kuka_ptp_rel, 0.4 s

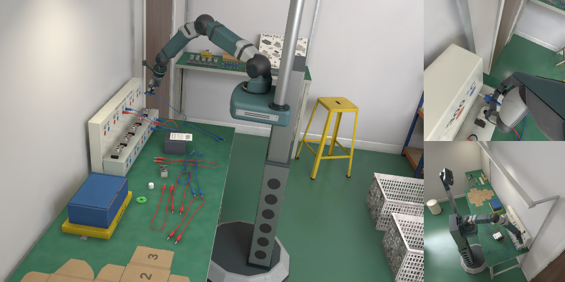R joints 25 62 75 27 74, 671 -247 985, 30 50 -81, 1 -86 -52, 0, tips 18 35 106, 20 56 108, 7 45 62. Torso joints 830. Base. Camera -49 1718 1824, 15 -87 -47, -97 -21 8

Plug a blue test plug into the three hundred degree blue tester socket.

PTP_REL {A1 -0.51, A2 1.47, A3 -2.83, A4 0.53, A5 -1.79}
GRIP(0.0)
